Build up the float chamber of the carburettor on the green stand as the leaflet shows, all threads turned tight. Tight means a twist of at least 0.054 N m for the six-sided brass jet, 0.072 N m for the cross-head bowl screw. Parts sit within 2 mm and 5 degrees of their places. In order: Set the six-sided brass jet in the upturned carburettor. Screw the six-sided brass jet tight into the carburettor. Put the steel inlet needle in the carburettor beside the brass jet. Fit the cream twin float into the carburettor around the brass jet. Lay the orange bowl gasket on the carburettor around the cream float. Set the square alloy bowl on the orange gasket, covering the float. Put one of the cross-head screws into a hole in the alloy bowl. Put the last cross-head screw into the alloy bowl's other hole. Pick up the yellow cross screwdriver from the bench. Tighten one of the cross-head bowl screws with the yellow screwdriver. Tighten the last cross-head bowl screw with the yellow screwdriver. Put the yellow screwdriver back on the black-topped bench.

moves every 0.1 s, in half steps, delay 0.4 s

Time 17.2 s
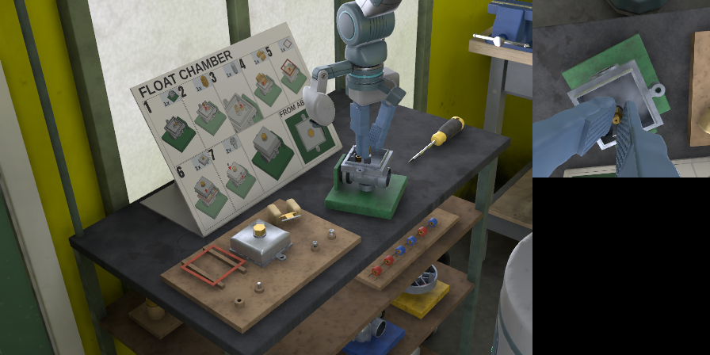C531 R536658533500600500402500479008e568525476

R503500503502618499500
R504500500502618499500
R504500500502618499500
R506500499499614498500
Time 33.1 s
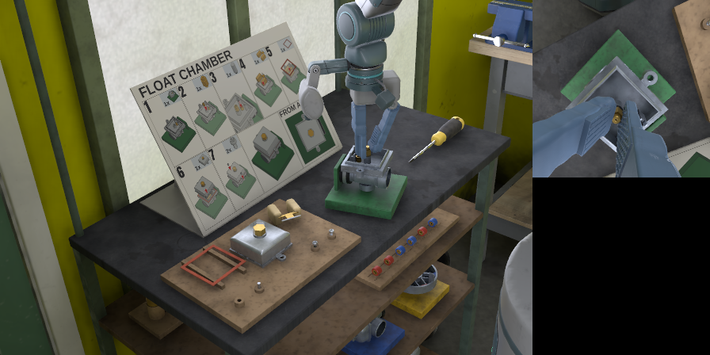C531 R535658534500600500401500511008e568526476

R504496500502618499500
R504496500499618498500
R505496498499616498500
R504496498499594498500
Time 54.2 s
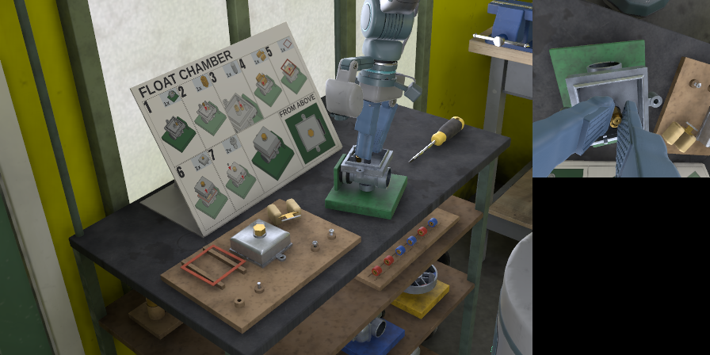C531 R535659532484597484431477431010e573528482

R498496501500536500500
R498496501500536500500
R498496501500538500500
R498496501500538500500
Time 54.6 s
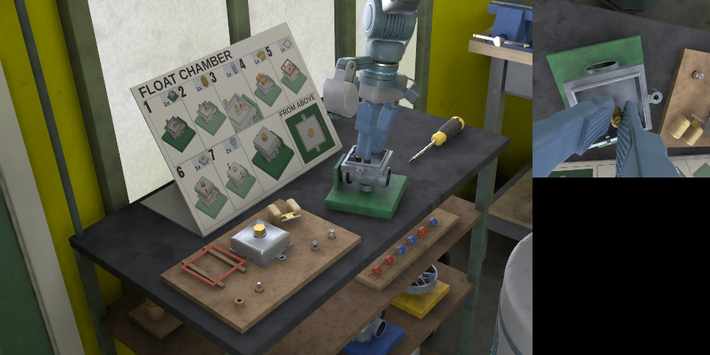C531 R535659533482597487421477444010e574527481

R498496501502536499500
R498496501500536500500
R498496501500538500500
R498496501500538500500
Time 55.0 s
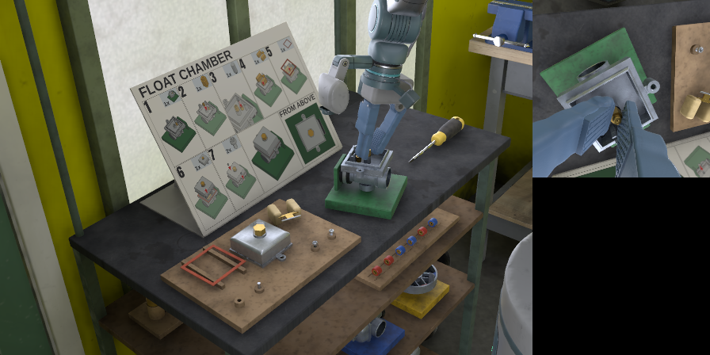C531 R535659533479597492408477467010e575526480

R498496501502536499500
R500496500500524500500
hold
hold
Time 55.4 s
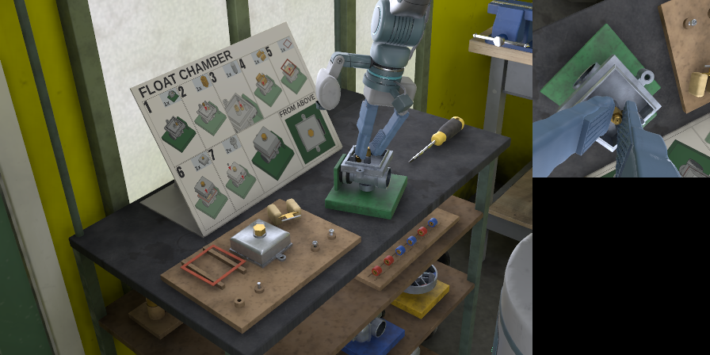C531 R535659534478597498403478493010e575524478

R498498496502502499510
hold
R498496496500500500500
hold
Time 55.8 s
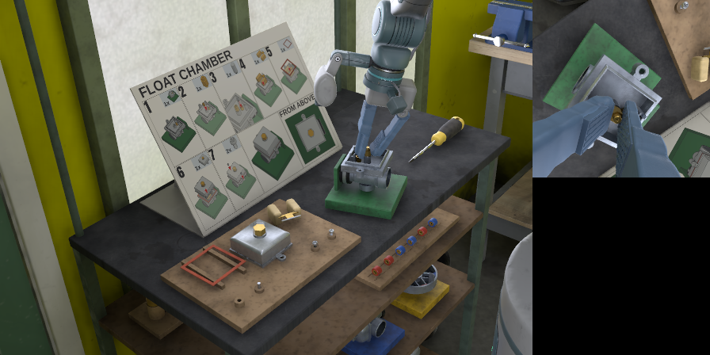C531 R535659534478597500403478503010e575524477

hold
R501494497
R501488497
R501480497
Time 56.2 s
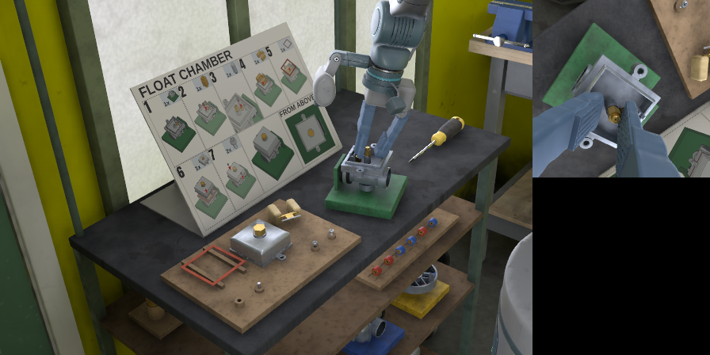C531 R534659534478597501403478503020e575523477

R503474497
R505472498
R507472497
R505480498
hold
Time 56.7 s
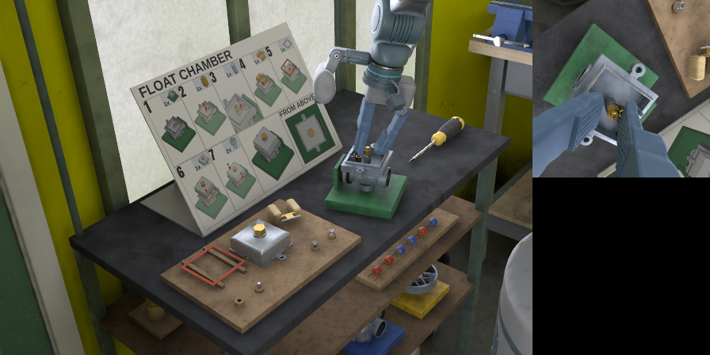C531 R534656534478597501403478503020e576522475

hold
hold
R481490471488508507495
R461484441473518514500
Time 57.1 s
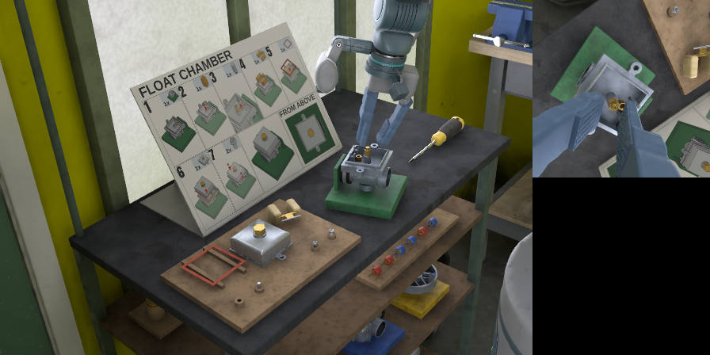C531 R536652534478597501403478503020e577520474

R441492417471528517500
R430504402473536518500
R424514392476540515500
R424518392476542511500
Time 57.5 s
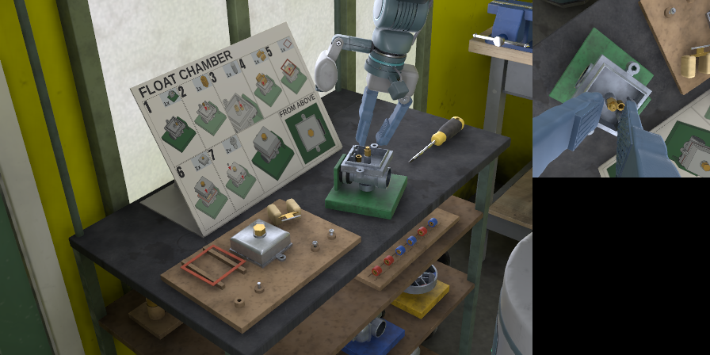C531 R533651530474597496404475509017e577520473

R424522393473540508500
R424524393467538510500
R424526393462538513500
R424528393459536516500
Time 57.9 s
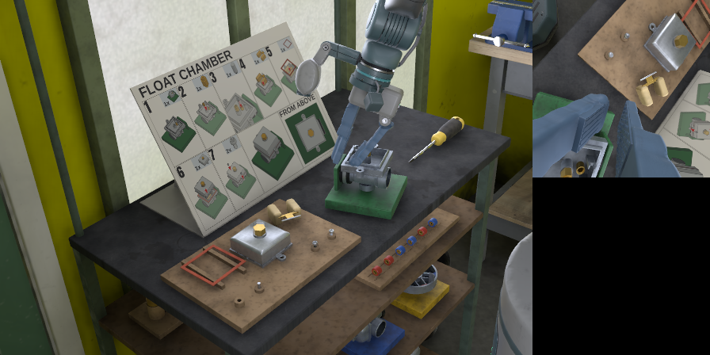C531 R518653510461591486413469539015e571518468

R427528399453532527500
R430528406451530537500
R437528421455530542500
R445528435463530540500
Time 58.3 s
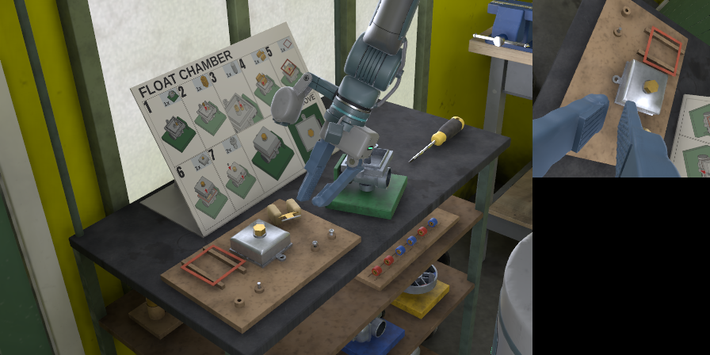C531 R500659486448582476433479571015e561522467

R460528454478524529500
R473526468489516516500
R487516481496508506500
hold
